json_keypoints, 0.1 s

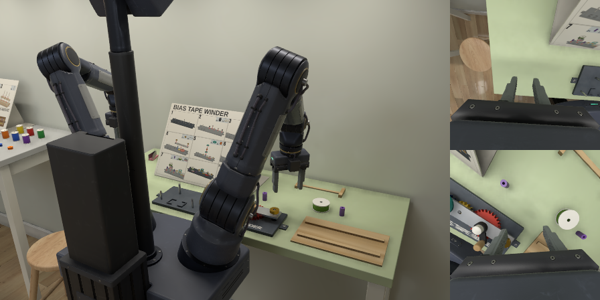R 391 -238 98, 5 5 -100, 66 -75 0, 72. L 355 412 151, 0 0 -100, 0 -100 0, 31. Base. Camera -662 -608 663, 81 46 -37, 48 -87 -2
{"right": {"points": [384.5, -244.0, 217.4, 360.4, -203.5, 97.9, 421.0, -272.4, 97.6]}, "left": {"points": [354.8, 411.8, 270.8, 354.7, 386.1, 150.8, 354.8, 437.3, 150.7]}, "base": [0.0, 0.0, 0.000]}

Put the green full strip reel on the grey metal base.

{"right": {"points": [409.1, -268.1, 212.3, 391.8, -225.2, 92.4, 436.0, -305.7, 92.4]}, "left": {"points": [354.8, 411.6, 270.8, 354.7, 386.1, 150.8, 354.8, 437.2, 150.8]}}
